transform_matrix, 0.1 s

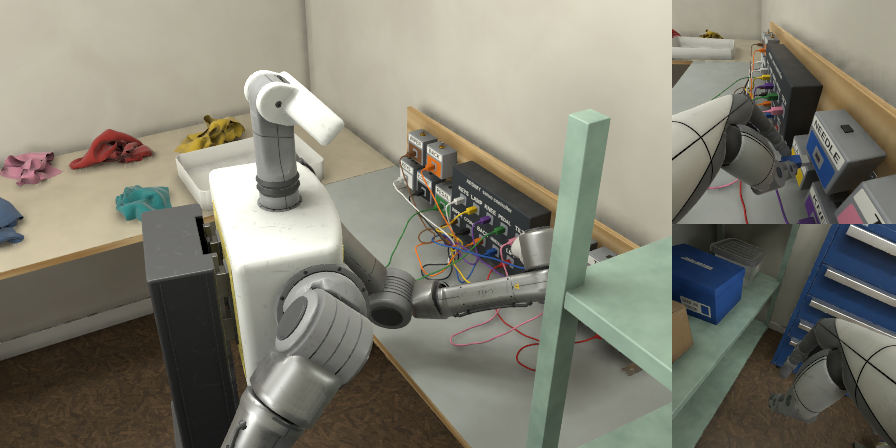R 234 -419 762, 26 5 -96, 17 -99 0, 12, tips 15 30 134, 16 71 135, 7 47 80, -11 43 72. L 674 213 981, 62 16 -77, 24 -97 0, 0, tips 17 -40 133, 18 -63 135, 7 -48 68, -11 -46 60. Base. Camera -100 -980 1916, 20 83 -52, 96 -26 -4
right matrix: 0.950 0.172 0.260 0.234 0.165 -0.985 0.046 -0.419 0.264 -0.001 -0.964 0.762; gripper: 0.012; thumb: 0.015 0.030 0.134; index: 0.016 0.071 0.135; middle: 0.007 0.047 0.080; ring: -0.011 0.043 0.072
left matrix: 0.746 0.244 0.619 0.674 0.185 -0.970 0.158 0.213 0.639 -0.003 -0.769 0.981; gripper: 0.000; thumb: 0.017 -0.040 0.133; index: 0.018 -0.063 0.135; middle: 0.007 -0.048 0.068; ring: -0.011 -0.046 0.060
base: 0.000 0.000 0.000

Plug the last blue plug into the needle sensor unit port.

right middle: 0.007 0.047 0.081; ring: -0.011 0.043 0.071
left matrix: 0.742 0.248 0.622 0.675 0.187 -0.969 0.163 0.214 0.643 -0.004 -0.766 0.981; thumb: 0.021 -0.074 0.116; index: 0.024 -0.028 0.116
